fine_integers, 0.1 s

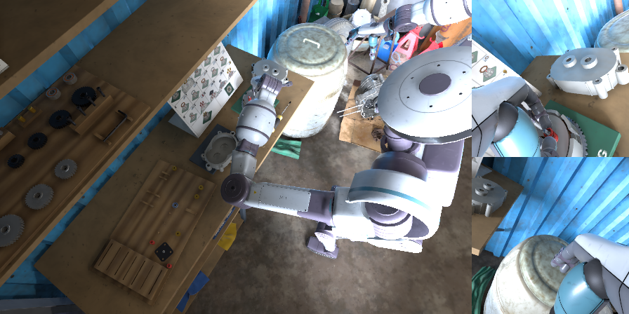R 299 -653 151, 0 0 -100, 94 -35 0, 119, tips 21 -14 152, 30 130 154, 6 130 155. L 655 -246 67, 1 0 -100, -76 65 -1, 3, tips 24 -41 133, 27 -74 136, 9 -55 79. Base. Camera 324 556 1185, 23 -37 -90, -89 -44 -5
29906,-65341,15143,25805,17916,-90,11900,2130,-1358,15191,2992,12958,15360,576,13026,15451,65478,-24607,6742,-13091,28432,-141,308,2422,-4082,13321,2711,-7402,13557,905,-5457,7875,0,0,0

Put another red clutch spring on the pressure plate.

29925,-65352,15137,25806,17916,-91,11900,2125,-1353,15192,2996,12954,15362,572,13023,15453,65469,-24607,6661,-13100,28451,-104,418,2422,-3982,13321,2711,-7502,13557,901,-5446,7856,10,16,-1
